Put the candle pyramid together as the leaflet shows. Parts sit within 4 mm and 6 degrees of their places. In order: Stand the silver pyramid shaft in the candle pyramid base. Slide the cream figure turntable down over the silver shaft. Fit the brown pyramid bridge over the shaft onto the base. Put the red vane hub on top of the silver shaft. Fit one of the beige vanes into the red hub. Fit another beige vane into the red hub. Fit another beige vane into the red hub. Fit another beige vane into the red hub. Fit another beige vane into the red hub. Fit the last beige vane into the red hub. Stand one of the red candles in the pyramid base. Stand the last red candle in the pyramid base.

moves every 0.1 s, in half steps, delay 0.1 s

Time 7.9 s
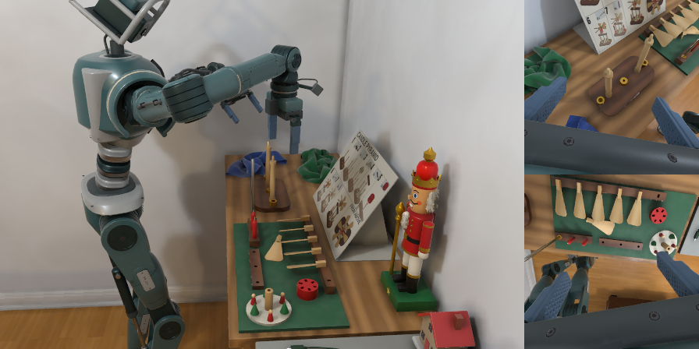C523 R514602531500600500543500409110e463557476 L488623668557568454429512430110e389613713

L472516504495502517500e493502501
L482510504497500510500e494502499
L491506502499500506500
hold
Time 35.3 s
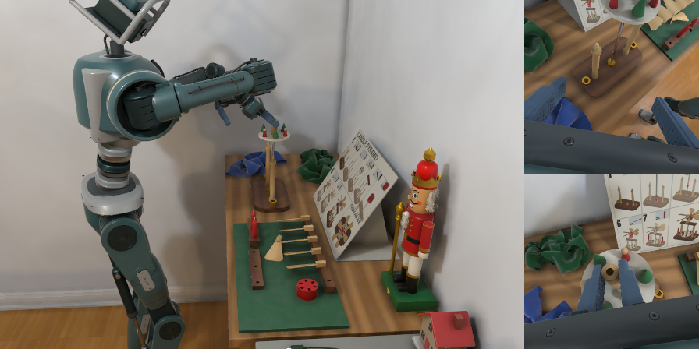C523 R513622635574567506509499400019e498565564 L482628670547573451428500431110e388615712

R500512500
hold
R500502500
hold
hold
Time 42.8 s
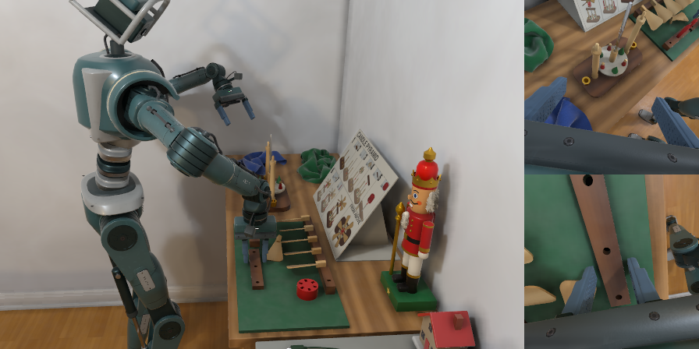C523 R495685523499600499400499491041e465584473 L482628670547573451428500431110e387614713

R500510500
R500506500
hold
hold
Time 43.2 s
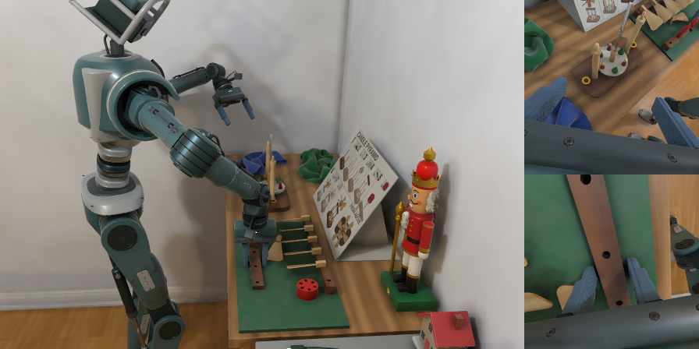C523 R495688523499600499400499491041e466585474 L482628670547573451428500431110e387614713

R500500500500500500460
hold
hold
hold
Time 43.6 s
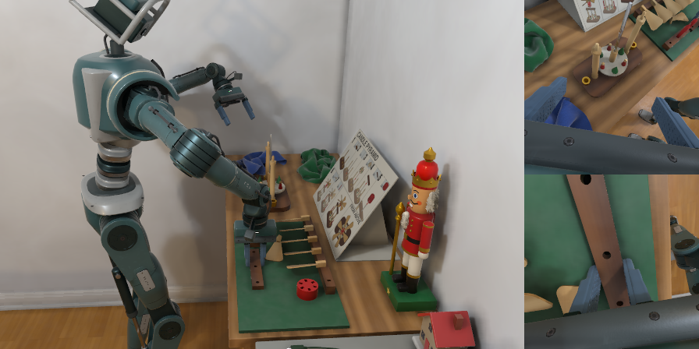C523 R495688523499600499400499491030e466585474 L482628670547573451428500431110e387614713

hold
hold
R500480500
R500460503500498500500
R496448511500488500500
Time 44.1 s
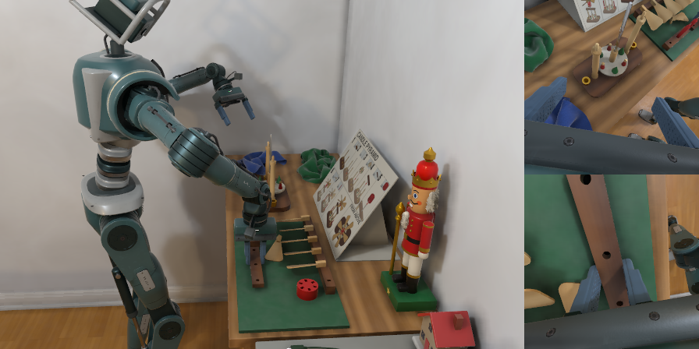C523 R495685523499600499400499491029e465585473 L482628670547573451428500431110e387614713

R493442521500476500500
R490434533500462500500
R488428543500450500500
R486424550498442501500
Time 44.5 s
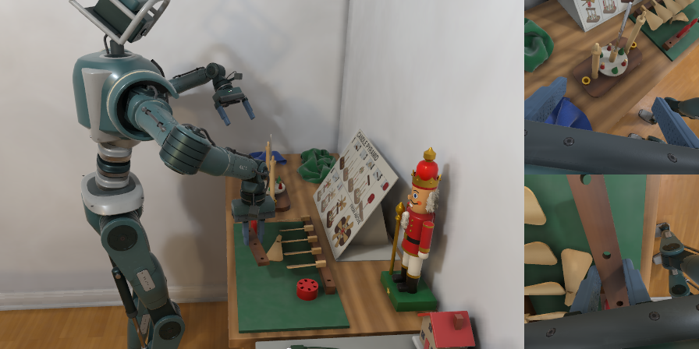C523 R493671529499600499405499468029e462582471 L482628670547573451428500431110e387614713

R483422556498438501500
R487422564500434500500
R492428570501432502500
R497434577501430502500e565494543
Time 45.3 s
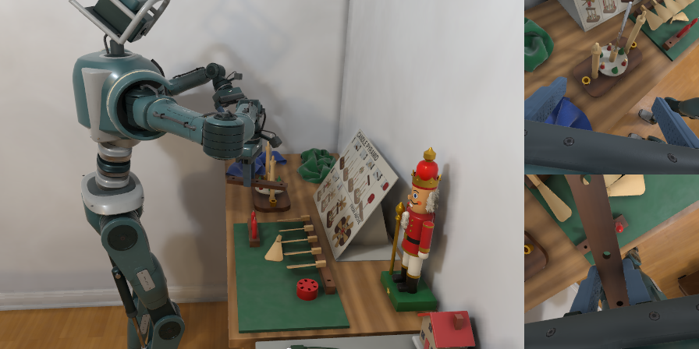C523 R491640560499600499480498402029e480580485 L482628670547573451428500431110e387614713

R509452592500432500500
R510456594500430500500
R513460594502430499500
R516466594500428500500
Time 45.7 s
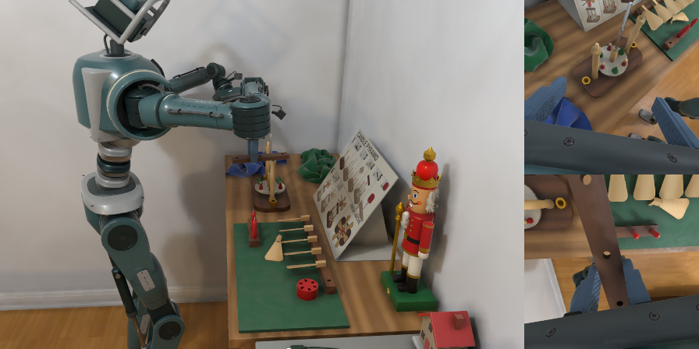C523 R493630581499600498533498406029e494575504 L482628670547573451428500431110e387614713

R517470596500428500500
R520476596502428499500e522484589
R524484595502428499500e515484590
R529492595500426500500
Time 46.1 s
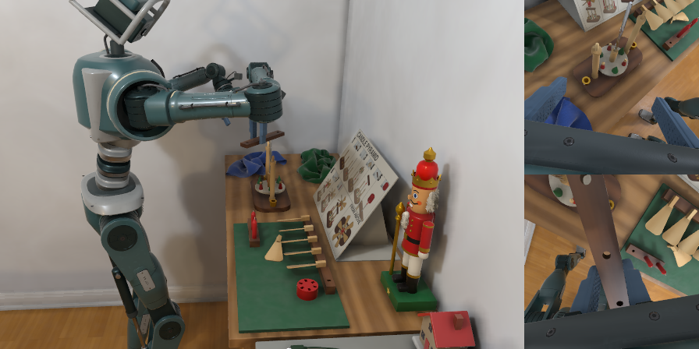C523 R497624602500600498578499437029e502572526 L482628670547573451428500431110e387614713

R532500595500426500500
R535510590503430500500
R536516584503434500500
R531516565502448499500
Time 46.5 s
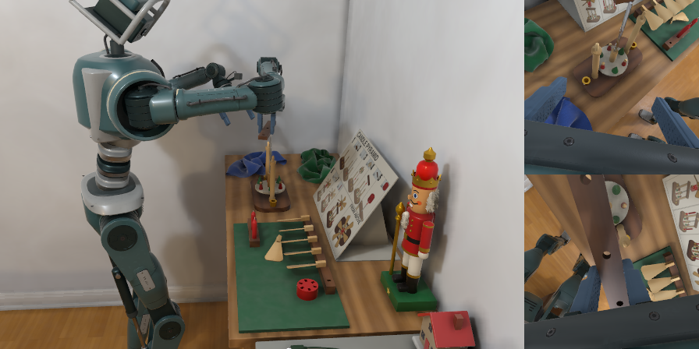C523 R504625623498600498599501487029e503572547 L482628670547573451428500431110e387614713

R523514543500464497500
R513510520502482499500
hold
hold
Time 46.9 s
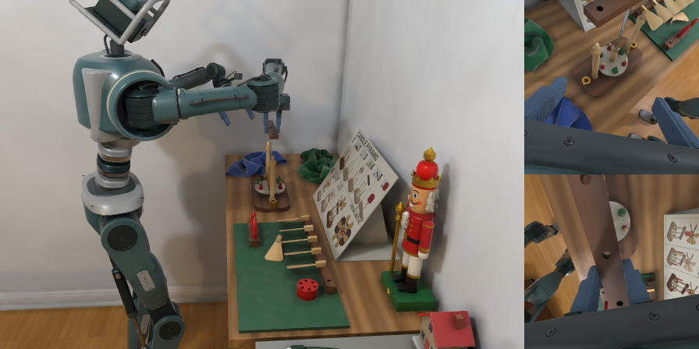C523 R508627631499600498599501511029e501574557 L482628670547573451428500431110e387614713

hold
R500506500
R502512499
R502514499
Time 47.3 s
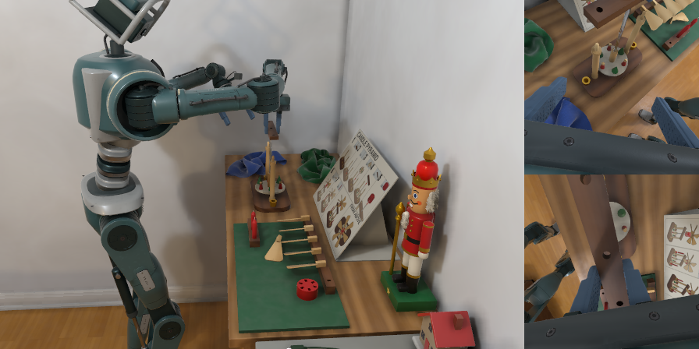C523 R508628631499600499599501510029e501575557 L482628670547573451428500431110e387614713

R500510500
R500510500
R500512500
R500514500
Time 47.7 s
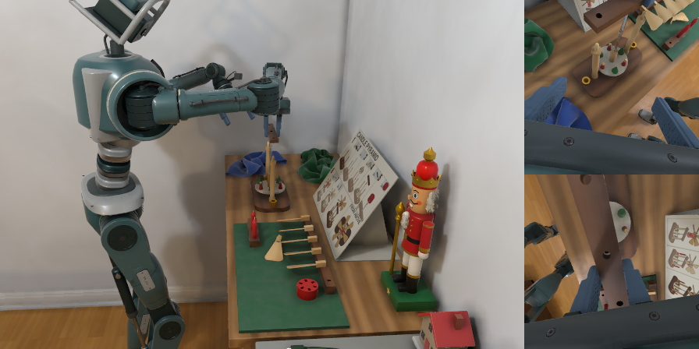C523 R508631631499600499599501510029e501576557 L482628670547573451428500431110e387614713

R500514500
R500510500
R500506500
hold
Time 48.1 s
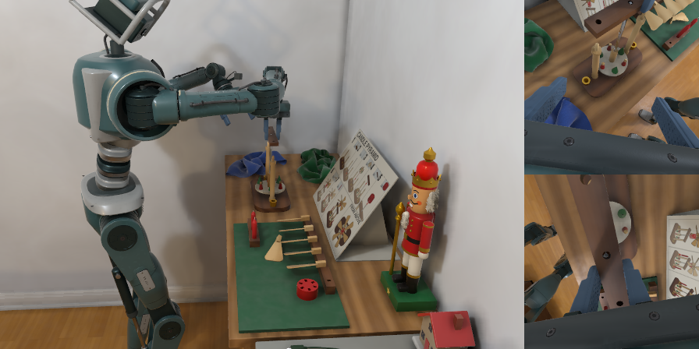C523 R508633631499600499599501510029e501578557 L482628670547573451428500431110e387614713

hold
hold
R498516501e500500503
R498532501
R498538501
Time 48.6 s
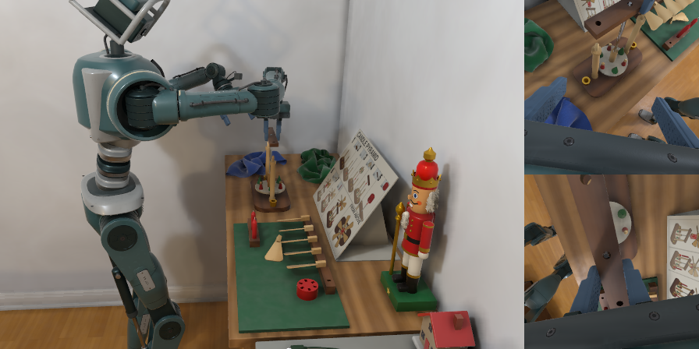C523 R508635631499600499599501510029e501578557 L482628670547573451428500431110e387614713

R500536500
R500526500
R500514500
R500510500
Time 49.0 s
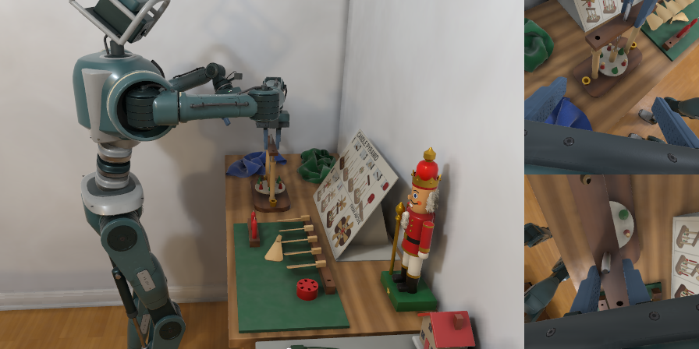C523 R508643631499600499599502510029e501581557 L482627670547573451428500431110e388614713

R500512500
R500514500
R500516500
R500516500
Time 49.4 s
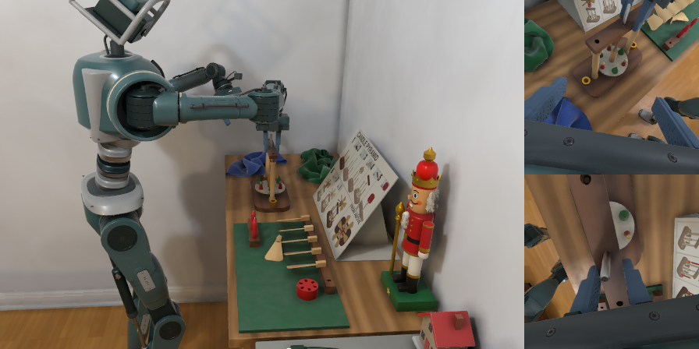C523 R508645631499600499599502510029e501583557 L482628670547573451428500431110e388614713

R500514500
R500508500
R500504500
R500502500
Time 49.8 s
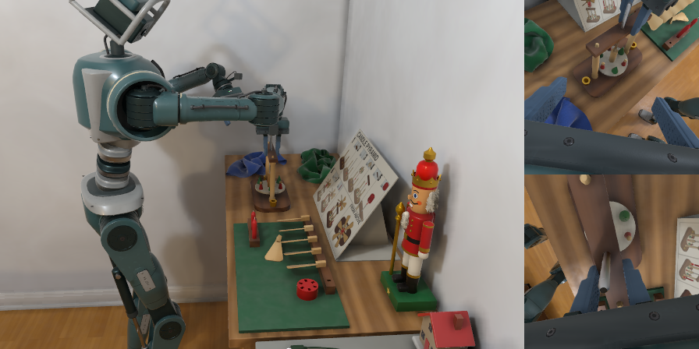C523 R508648631499600499599501510029e501584558 L482628670547573451428500431110e387614713

hold
hold
R500500500500500500511
hold
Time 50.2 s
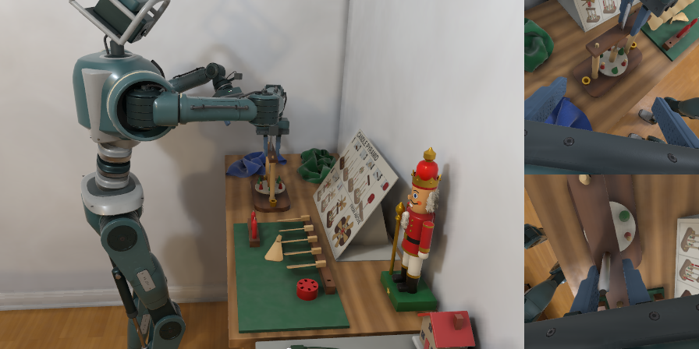C523 R508648631499600499599501510030e501585558 L482628670547573451428500431110e387614713

hold
hold
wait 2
R500480500
R500460497
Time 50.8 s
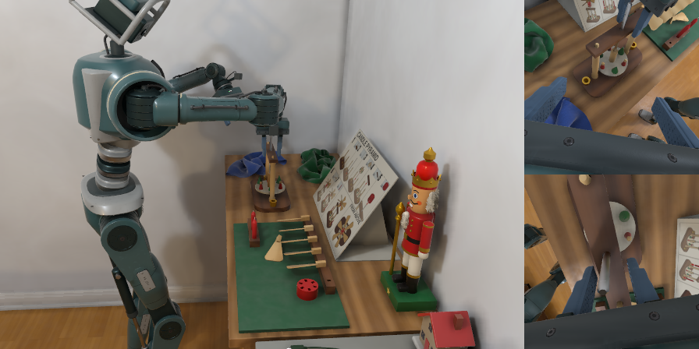C523 R508648631499600499599502510040e501585558 L482628670547573451428500431110e387614713

R501458489500502500500
R504470476500504500530
R509488450500508500500e510486454
R512504424500512500500e510490429
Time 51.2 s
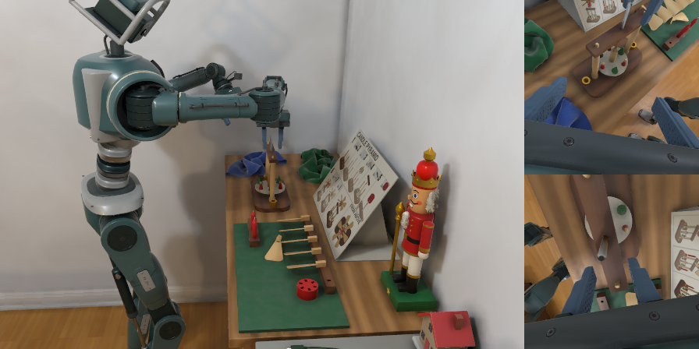C523 R509640627499600499600501508047e502581555 L482628670547573451428500431110e387614713

R515516409500514500500
R516524401500516500500
R515524399498516501500
R516522398498516501500
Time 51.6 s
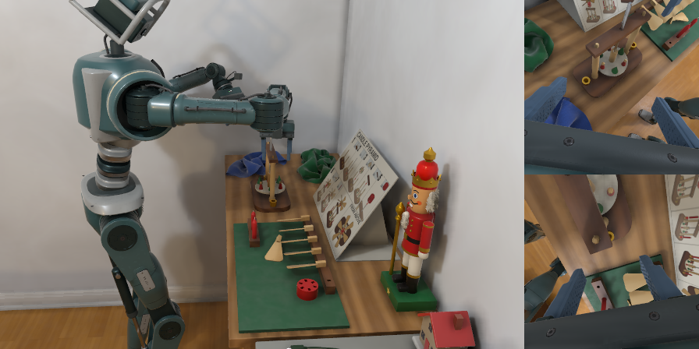C523 R512644606499600499600501497070e503581536 L482628670547573451428500431110e387614713

R516520398500516500500
R515518396500516500500e474498406
R515516396498516501500
R516516398498516501500
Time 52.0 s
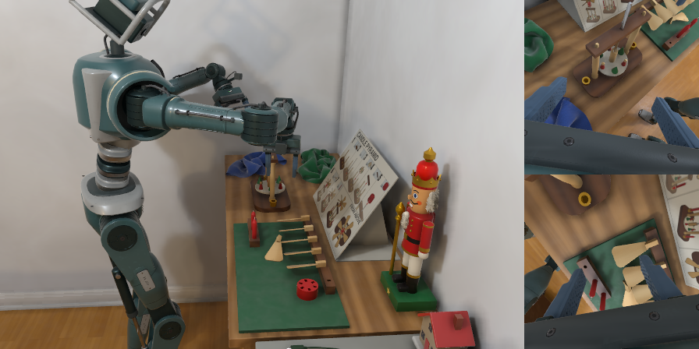C523 R515648584499600499599501484070e499582514 L482628670547573451428500431110e387614713

R517516395500516500500
R517516395500516500500
R515516396500516500500
R516518398497516500500
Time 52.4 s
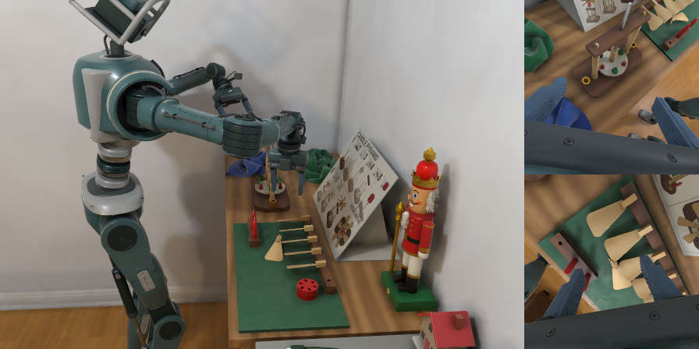C523 R519652561498600499596502472070e490583496 L482627670547573451428500431110e387614713

R516520398497516500500
R516524398500516500500
R516526398500516500500
R516528401500516500500
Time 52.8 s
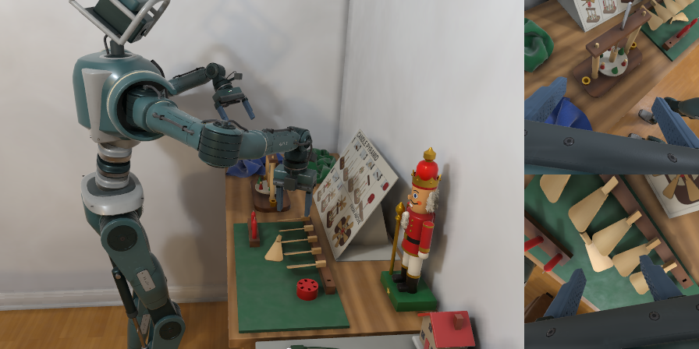C523 R522657538498600499592501460070e478584483 L482628670547573451428500431110e387614713

R516532401500516500500
R514538402500516500500
R514540405497516500500
R514544405497516500500
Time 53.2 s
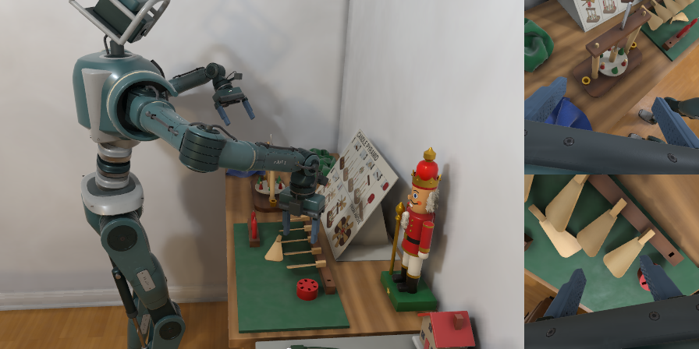C523 R526664516498600500586502449070e470583476 L482627670547573451428500431110e387614713

R515546409500516500500
R514546418500516500500
R511538433499512498500
R508528455499508498500
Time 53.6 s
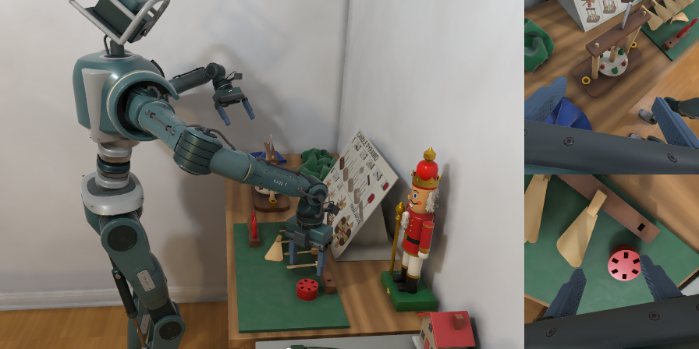C523 R528674497497600499579502439070e467584475 L482627670547573451428500431110e387614713

R503514478
R501504494
hold
hold
hold
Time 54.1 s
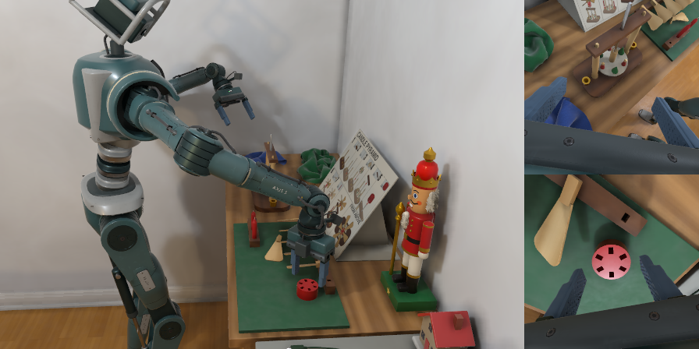C523 R529677492498600499578501437070e468585475 L482628670547573451428500431110e387614713

R500514500
R498528501
R498536501e515502509
R500536500
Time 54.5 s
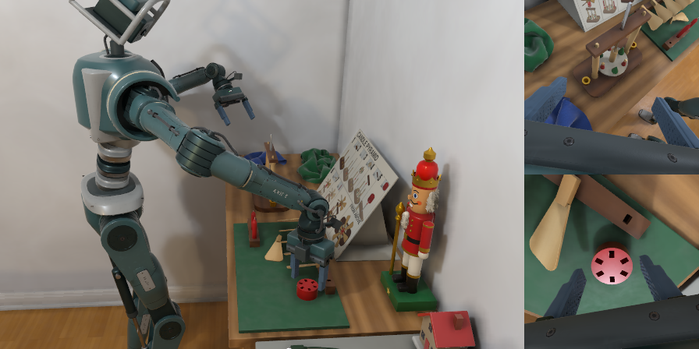C523 R529681493498600499578501437070e469586476 L482628670547573451428500431110e387614713

R503526500
R500518500
R499510498
R500506500
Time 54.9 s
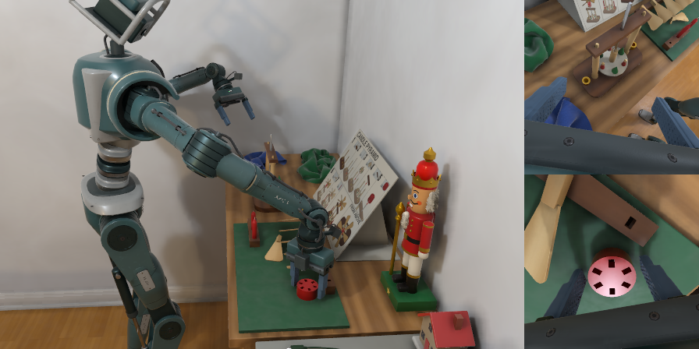C523 R529686493498600499578501437070e472587478 L482628670547573451428500431110e387614713

hold
hold
R500500500501500502460
R500500500501500502460
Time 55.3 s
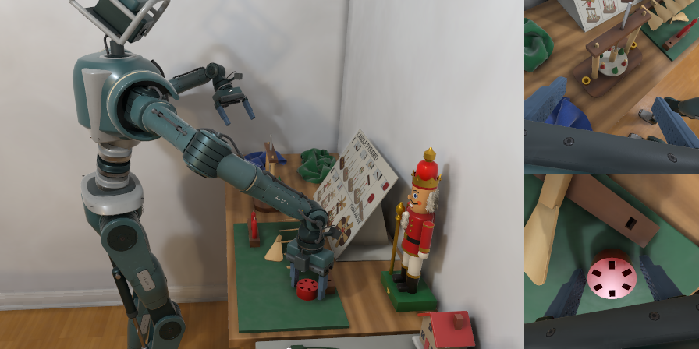C523 R529687493498600499578501437070e472587478 L482628670547573451428500431110e387614713

R500500500500500500460
R500500500500500500460
R500500500500500500460
R500500500500500500490
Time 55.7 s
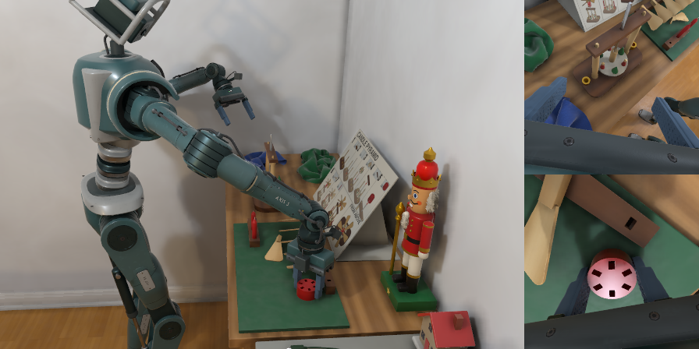C523 R529687493497600500578502437053e472587478 L482628670547573451428500431110e387614713

R500500500500500500490
R500500500500500500490
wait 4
R500482500
R500462503
R497448515
R495444529
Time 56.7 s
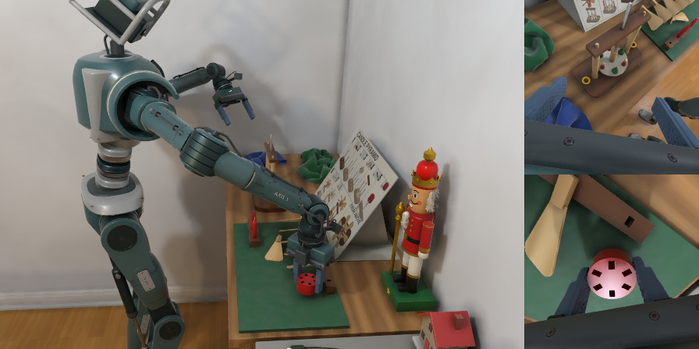C523 R529682493497600500578502437053e470586477 L482628670547573451428500431110e387614713

R496436547
R492432557
R489428567
R490426571501502502500
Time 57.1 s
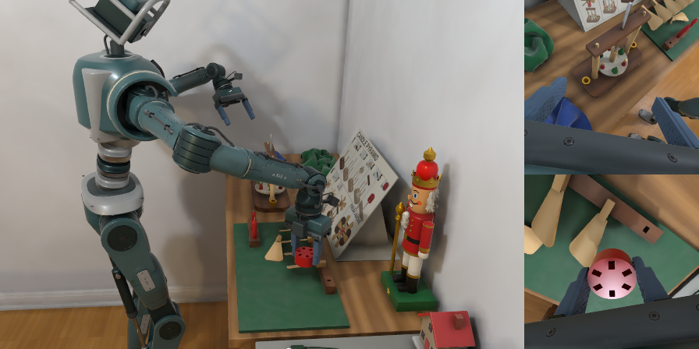C523 R528667504498600499578501437053e467583474 L482628670547573451428500431110e387614713

R489428577
R486436582
R485440588500500500500
R487444590500502500500
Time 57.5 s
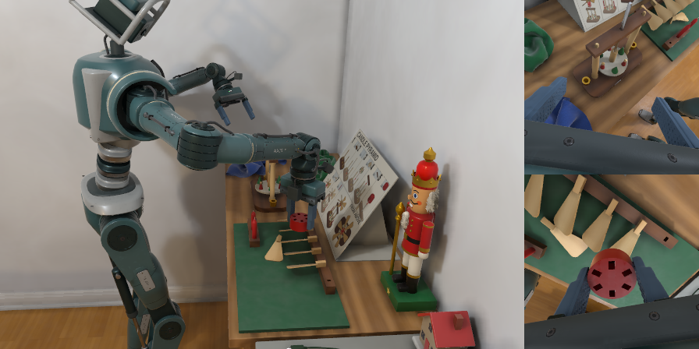C523 R525652522498600499577501437053e468582475 L482628670547573451428500431110e387614713

R486450592e542492531
R486452595e548490536
R486456595e551490542
R486458598e551490552
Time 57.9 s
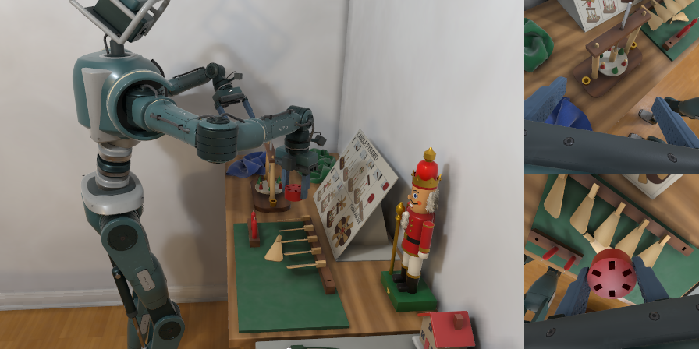C523 R522640542498600498577501436053e477580482 L482628670547573451428500431110e387614713

R487460600500502500500e552488556
R485462601e552484566
R484466599
R485468601
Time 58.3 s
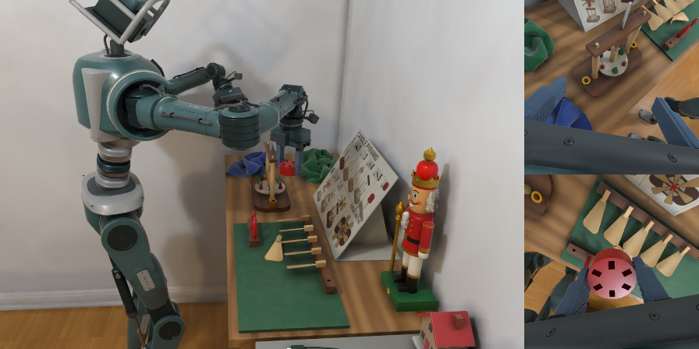C523 R519632564498600498576500435053e489577494 L482628670547573451428500431110e387614713

R486470602
R484472602501502502500
R484476602
R485480604e526480594
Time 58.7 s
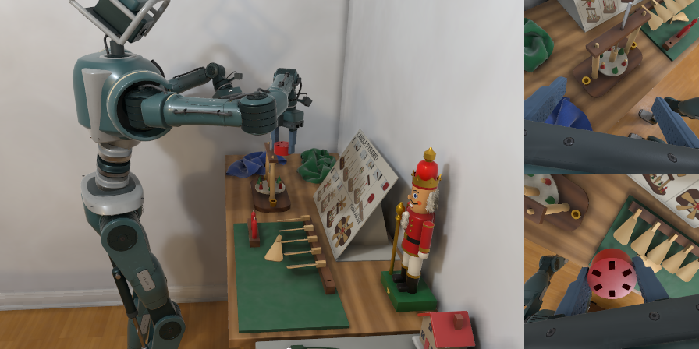C523 R516625587498600498575500434053e498575513 L482627670547573451428500431110e387614713

R485486604502502499500
R485492606
R485498606
R485502606
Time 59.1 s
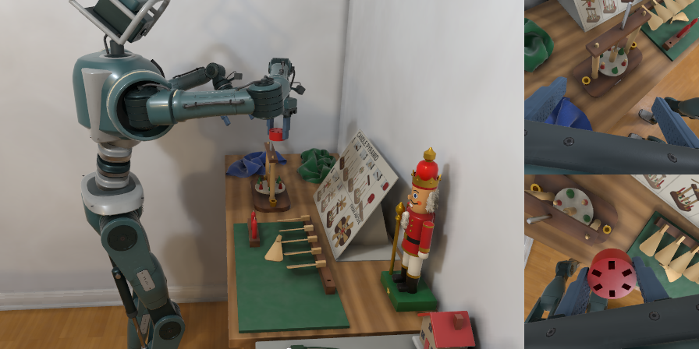C523 R512623610498600498575500434053e503572534 L482628670547573451428500431110e387614713

R485508601
R486514595e486502592
R489516577502502499500e485502571
R492512552e487504548
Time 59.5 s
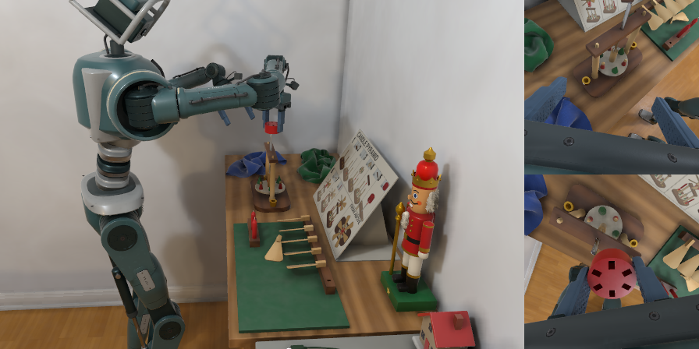C523 R509625632498600498575500434053e501572557 L482628670547573451428500431110e387614713

R495508527
hold
hold
hold
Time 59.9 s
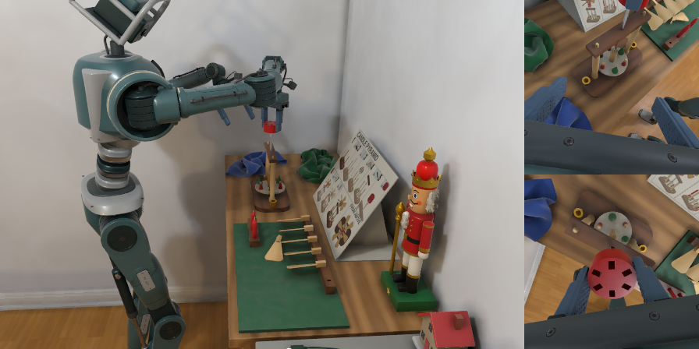C523 R508626637499600499574500433053e499573564 L482627670547573451428500431110e388614713

hold
R502506499
R502514499498500501500
R502514499
R500510500
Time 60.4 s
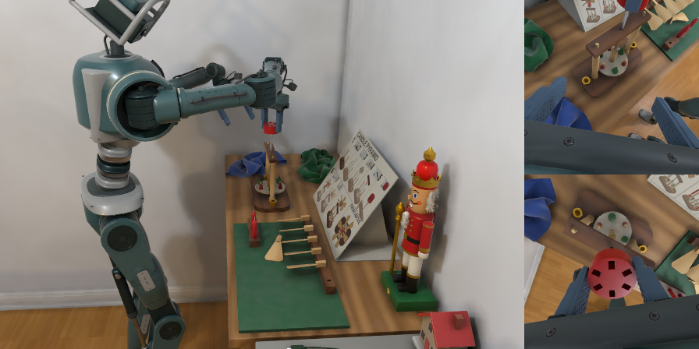C523 R508628637498600498574500433053e499574564 L482627670547573451428500431110e388614713

R500508500
R502510499
R500514500
R499518498
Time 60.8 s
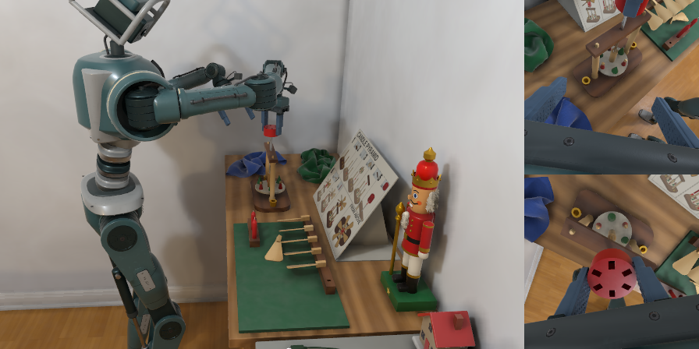C523 R508630637498600498574500433053e499575564 L482628670547573451428500431110e388614713

R497516500
R498512501
R498508501
R500506500
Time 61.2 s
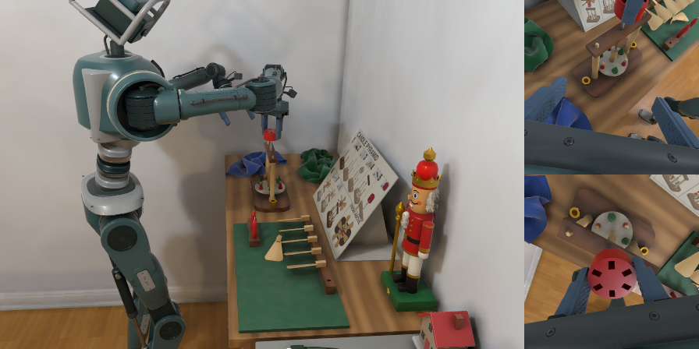C523 R508633637498600498574500433053e500577564 L482628670547573451428500431110e388614713

hold
hold
hold
R500500500500500500511
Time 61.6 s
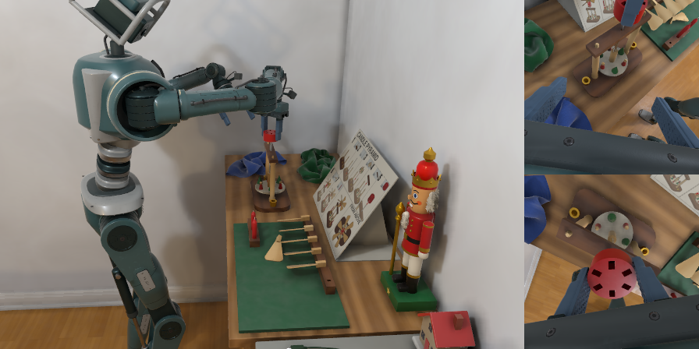C523 R508634637498600498574500433053e500577564 L482628670547573451428500431110e388614713

hold
hold
hold
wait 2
R500480500
